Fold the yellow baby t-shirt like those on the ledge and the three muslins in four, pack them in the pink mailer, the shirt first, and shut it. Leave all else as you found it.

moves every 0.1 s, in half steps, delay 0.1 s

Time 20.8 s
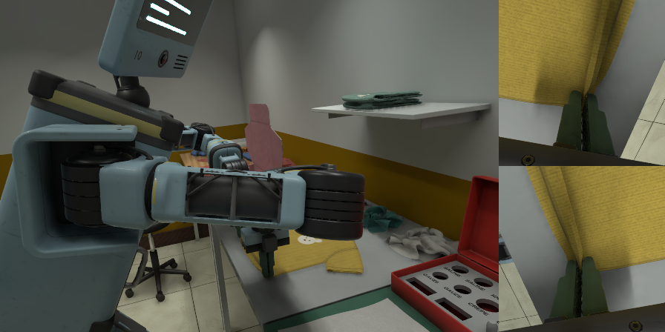C513 R501615426499600500596501529004e525541355 L484615485499600500404499471004e450539551

R504478501 L502478501
R502472501 L504474501
R504470501 L504470501
R504472499 L504472501
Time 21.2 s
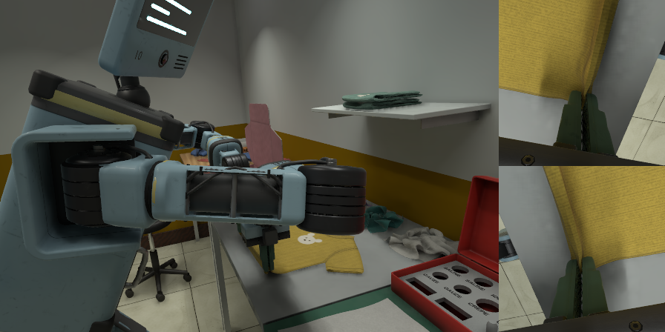C513 R502610427500600500596500529004e526539355 L485610485499600500404500471004e450537552

R504476499 L502476501
R502480501 L502480501
R500488500
R500496500
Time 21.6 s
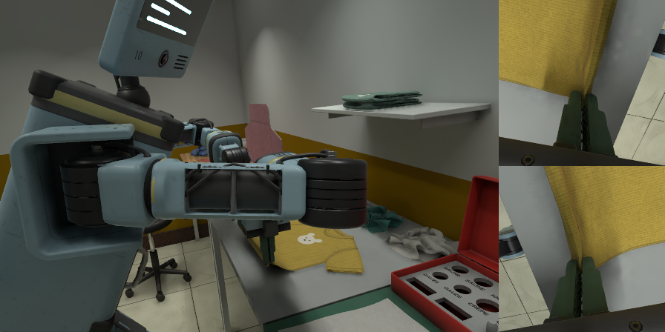C513 R503605427500600500596500529004e526536354 L485605485500600500404500471004e450534552

hold
L500500500
hold
R500500500 L500498500
R502490501 L502490501
R506478500e501480496 L506480500
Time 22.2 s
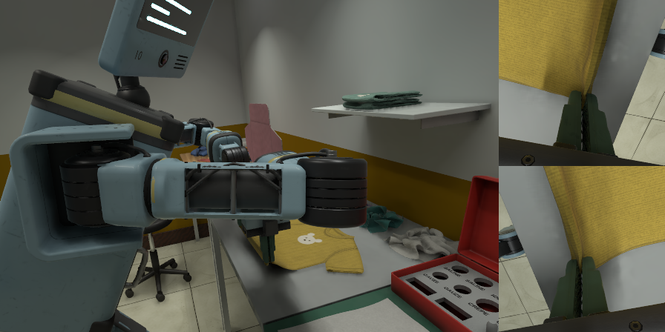C513 R503605427500600499596500529004e526536354 L485605485499600500404499471004e450534552

R509470498 L508470500
R509466498 L509464498
R507462498 L507462498
R506456500 L507458498e501470502
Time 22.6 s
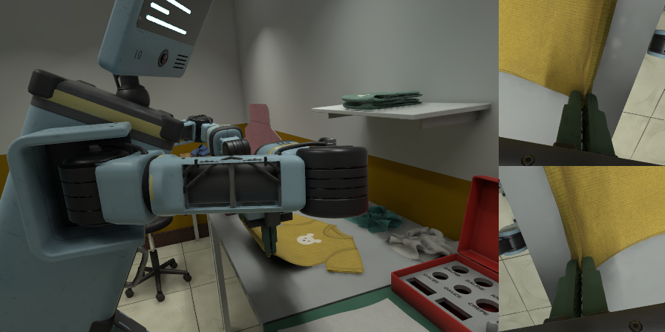C513 R505598427500600500596500529004e526532353 L487598485499600500404499471004e450531552

R507452498 L507452498
R507450498 L507450498
R509446498 L507446498
R509444498e498464493 L506444500
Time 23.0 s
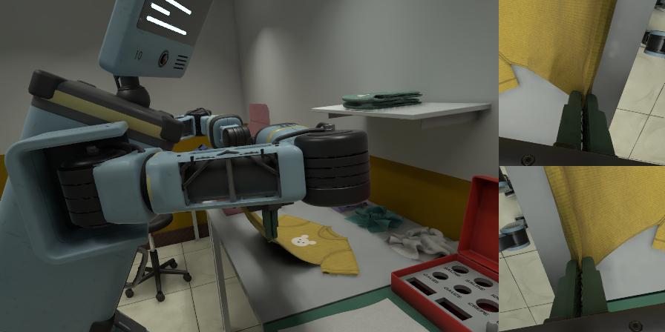C513 R506588426500600500596500529004e526526352 L488587485499600500404499471004e451525552

R507440498e497460497 L504442499
R502438499 L504440499
R502436499 L502436499e499466496
R502434499 L502434499501500498500e497460497
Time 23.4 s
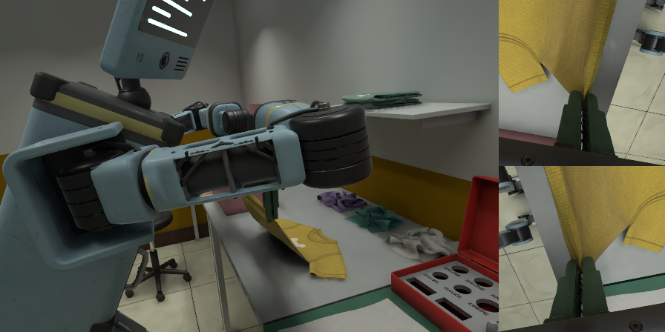C513 R507574426500600499596500529004e525519351 L490574484499600500404499471004e450520551

R500434500501500498500e498478499 L501434498e495462496
R498432499501500496500e494468500 L498434499501500496500e499482496
R496424499502500494500e490452499 L498424499502500492500e490464497
R494420498502500492500e486446498 L494422498502500492500e487450496
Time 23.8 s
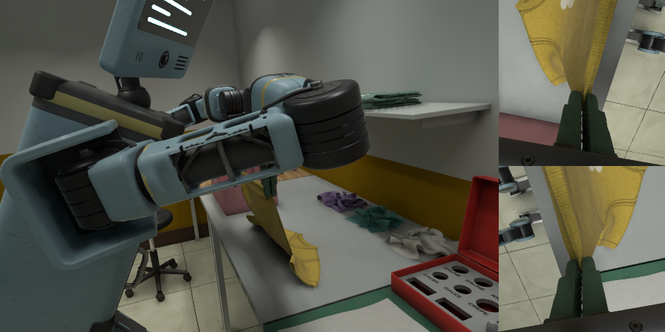C513 R508559426502600500596498529004e524512350 L490559484502600500404502471004e450513550

R490426497502500492500 L492424498504500493500
R490424497503500490500 L490424497504500493500
R490430497502500492500 L490430497502500492500
R488436497502500492500 L488438499502500492500
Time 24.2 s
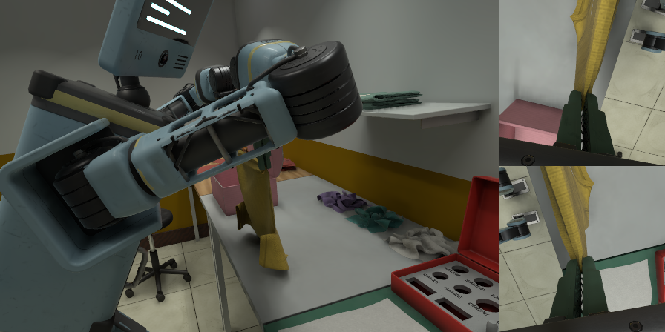C513 R506543425508600502595491529004e521501350 L488543483508600503405508471004e447503549

R488448497502500492500 L488450499502500492500
R489458495500500494500 L488458497502500494500
R488468497501500496500 L488468497501500496500e489476495
R487474496501500496500 L487474496501500496500
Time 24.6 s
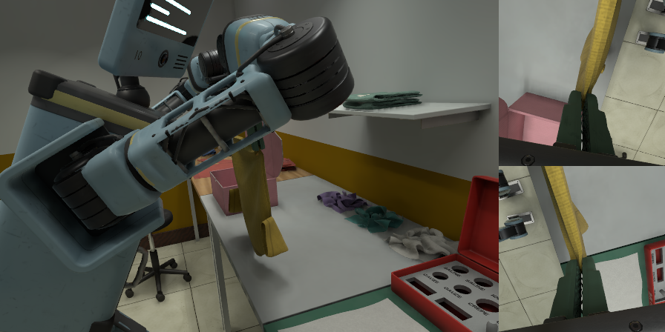C513 R503532425513599503595486528004e519495350 L485532483513599504405514471004e445498548

R483480495 L485480496
R483482495501500498500 L483482495501500498500
R485486496501500498500 L485486496502500499500
R485490496501500498500e491484495 L485490496502500499500
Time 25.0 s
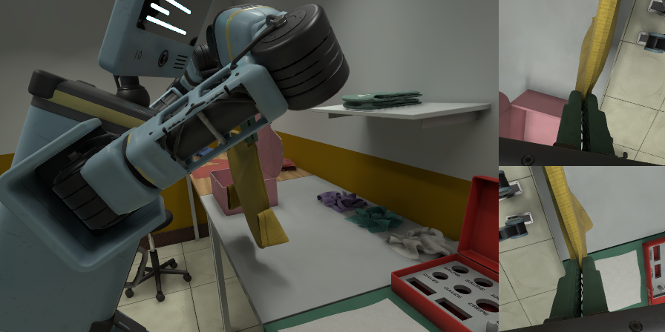C513 R500528424515599504595484528004e517491350 L482528482515599504405516471004e443494548

R487494496501500498500 L487494496501500498500
R488496497 L488496497
R492498498 L494498498
hold
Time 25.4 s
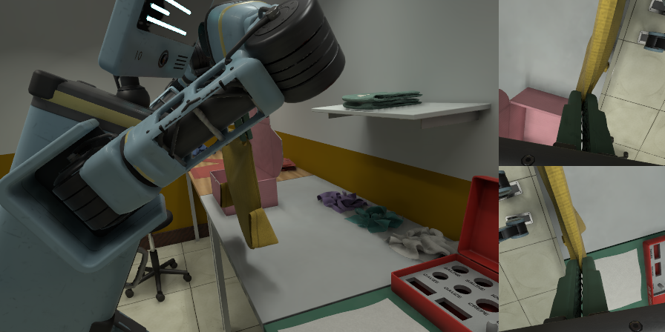C513 R497526423516599505594483528004e516489350 L479526481516599505406517471004e442493547

L500500500
hold
hold
hold
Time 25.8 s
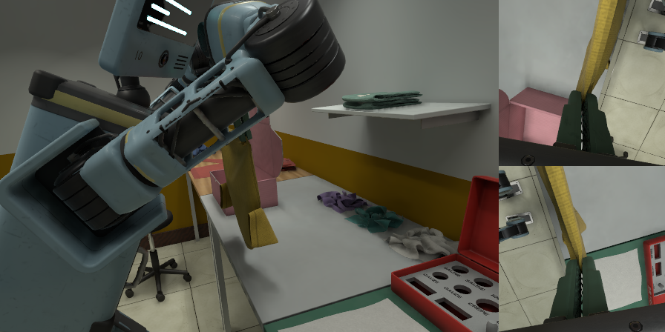C513 R497526423516599505594483528004e516489350 L479526481516599505406517471004e442493547

hold
hold
hold
hold
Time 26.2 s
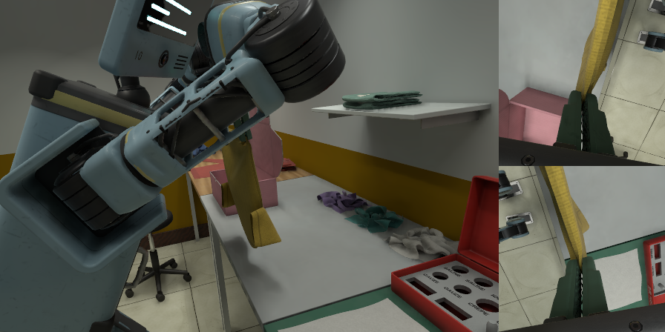C513 R497526423516599504594483528004e516489350 L479526481516599505406517471004e442493547

hold
hold
hold
hold
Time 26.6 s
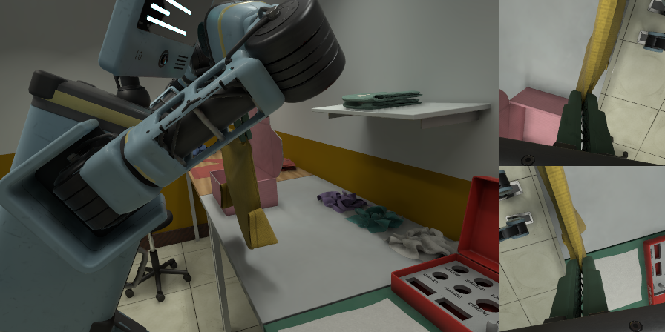C513 R497526423516599504594483528004e516489350 L479526481516599505406517471004e442493547

hold
hold
hold
hold
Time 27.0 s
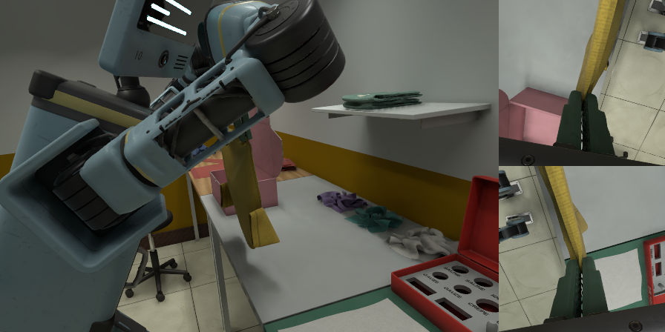C513 R497526423516599504594483528004e516489350 L479526481516599505406517471004e442493547

hold
hold
hold
hold
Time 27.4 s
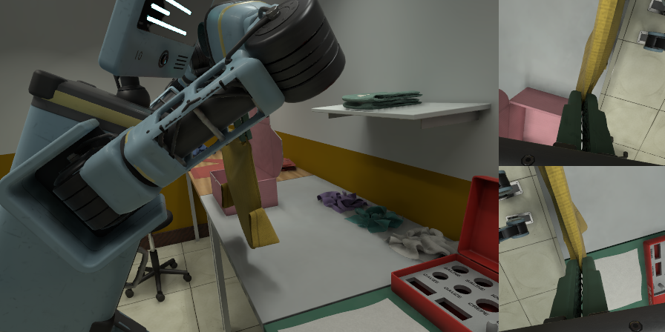C513 R497526423516599504594483528004e516489350 L479526481516599505406517471004e442493547

hold
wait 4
R495500495 L493502494
R489504489 L488504490
R485506486 L485506487
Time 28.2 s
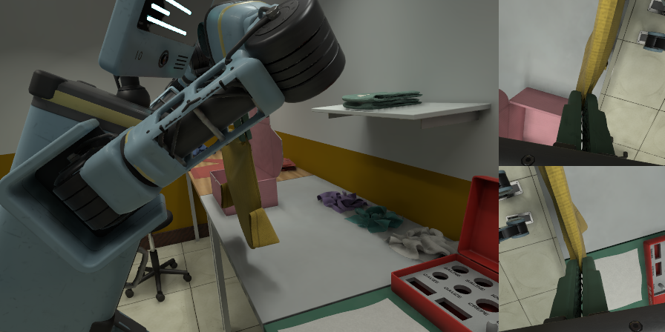C513 R497526422516599504594483528004e516489350 L479526480516599505406517471004e442493547

R485508486499500502500 L485508486499500502500
R489510487499500504500 L489510487499500504500
R491512489499500504500 L493512490
R494516492499500504500 L496516493499500504500
